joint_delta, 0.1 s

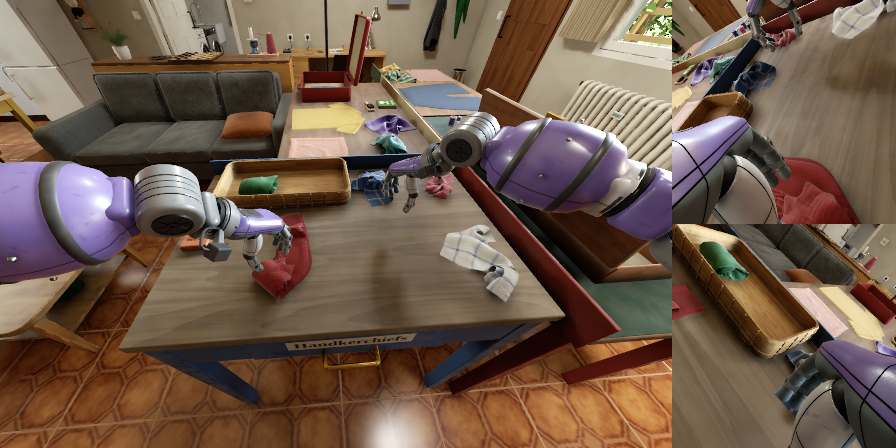R joints 105 52 -77 93 70 -56 19, 611 -200 907, 0 0 -100, 91 42 0, 52, tips 15 13 124, 21 80 125, 4 81 125, -13 81 121. L joints 118 54 -100 122 66 -51 31, 473 101 890, -4 3 -100, -72 69 5, 48, tips 15 -15 124, 21 -78 126, 4 -78 125, -13 -79 122. Torso joints 385. Base. Head -5 45. Camera 182 -8 1267, 70 -6 -71, -9 -100 0

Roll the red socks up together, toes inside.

R500500500499501500499501t500500500i500500500r500500501 L449559505551381568555504t500502500i500497500m500498500r500498500 B500500500 E500501
